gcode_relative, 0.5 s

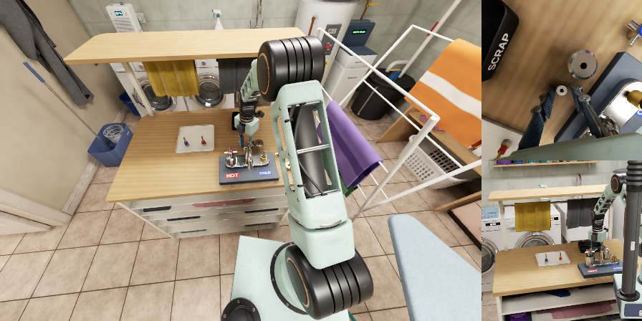R 553 203 23, 0 0 -100, -51 -86 0, 39. Camera -7 146 645, 60 9 -80, 15 -99 0

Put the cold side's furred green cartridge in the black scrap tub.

G91 G1 X-9.2 Y-8.2 Z56.7 A0.0 B0.0 C0.0 S24.3
